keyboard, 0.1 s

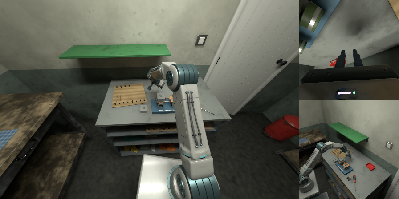R 95 569 710, 32 84 43, -79 -1 61, 22. Camera 672, 0 72 69, 100 0 0

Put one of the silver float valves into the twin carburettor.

> a24 s13 e2
